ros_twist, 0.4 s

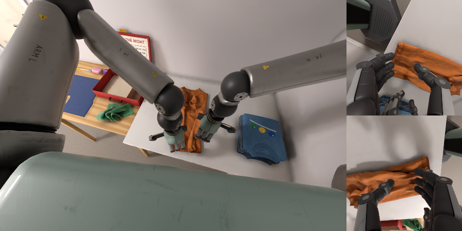R 370 -109 107, 5 6 -100, -96 27 -3, 44, tips 0 -32 145, 23 30 147, 0 30 146, -23 30 146. L 310 20 102, 6 -8 -99, 94 34 3, 44, tips 0 31 145, 23 -30 147, 0 -30 147, -23 -30 147. Base. Camera 122 7 649, 50 6 -86, 12 -99 0

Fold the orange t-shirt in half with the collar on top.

right_twist: {linear: {x: -0.102, y: 0.020, z: -0.063}, angular: {x: 0.04, y: -0.05, z: 0.52}}
right_gripper: {position: 0.044}
right_thumb: {thumb_x: 0.000, thumb_y: 0.000, thumb_z: 0.000}
right_index: {index_x: 0.000, index_y: 0.000, index_z: 0.000}
right_middle: {middle_x: 0.000, middle_y: 0.000, middle_z: 0.000}
right_ring: {ring_x: 0.000, ring_y: 0.000, ring_z: 0.000}
left_twist: {linear: {x: -0.004, y: 0.003, z: -0.049}, angular: {x: -0.03, y: -0.06, z: -0.56}}
left_gripper: {position: 0.044}
left_thumb: {thumb_x: 0.000, thumb_y: 0.000, thumb_z: 0.000}
left_index: {index_x: 0.000, index_y: 0.000, index_z: 0.000}
left_middle: {middle_x: 0.000, middle_y: 0.000, middle_z: 0.000}
left_ring: {ring_x: 0.000, ring_y: 0.000, ring_z: 0.000}
cmd_vel: {linear: {x: 0.000, y: 0.000}, angular: {z: 0.000}}
